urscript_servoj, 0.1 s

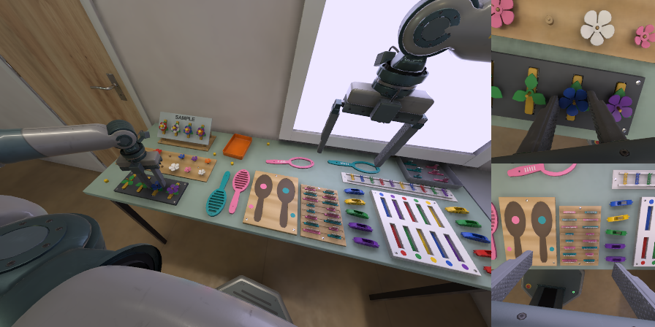R joints 116 31 -96 112 -67 89 -101, 511 -108 296, 0 0 -100, 0 -100 0, 128. L joints 66 94 -84 125 81 -74 59, 364 525 28, 0 0 -100, 44 -90 0, 45. Torso joints 677. Base. Camera 128 31 593, 63 25 -74, 36 -93 0
servoj([2.0277, 0.5474, -1.6803, 1.9558, -1.1626, 1.5501, -1.7582]) # right
rq_move(0) # right
servoj([1.1485, 1.6448, -1.4720, 2.1855, 1.4065, -1.2903, 1.0237]) # left
rq_move(165) # left
set_torso([0.677])
set_base([0.000, 0.000, 0.0000])

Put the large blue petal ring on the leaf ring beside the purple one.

servoj([1.1456, 1.6464, -1.4746, 2.1907, 1.3964, -1.2814, 1.0299]) # left
rq_move(135) # left
set_base([0.000, 0.000, -0.0001])
